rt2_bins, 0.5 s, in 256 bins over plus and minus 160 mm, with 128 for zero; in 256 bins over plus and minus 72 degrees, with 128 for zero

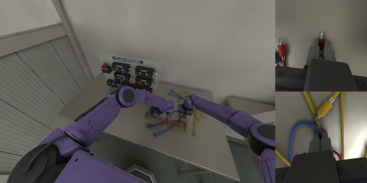R 604 -174 12, 3 0 -100, -4 -100 0, 5. L 517 79 19, -4 56 -83, 100 8 0, 13. Base. Head 20 46. Camera 124 28 691, 66 24 -72, 34 -94 0

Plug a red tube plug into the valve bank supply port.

0 128 128 128 128 128 128 255 111 163 178 134 130 122 255 128 128 128 128 128
